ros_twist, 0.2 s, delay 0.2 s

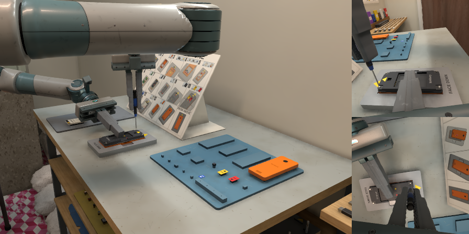R 569 -232 114, 0 0 -100, 72 -69 0, 13. L 504 -216 40, -27 -90 -33, -96 29 0, 0. Base. Camera -183 -811 402, 82 47 -33, 50 -87 0

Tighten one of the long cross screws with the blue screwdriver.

right_twist: {linear: {x: 0.000, y: 0.001, z: -0.002}, angular: {x: 0.00, y: 0.00, z: -2.09}}
right_gripper: {position: 0.000}
left_twist: {linear: {x: 0.000, y: 0.000, z: 0.000}, angular: {x: 0.00, y: 0.00, z: 0.00}}
left_gripper: {position: 0.000}
cmd_vel: {linear: {x: 0.000, y: 0.000}, angular: {z: 0.00}}
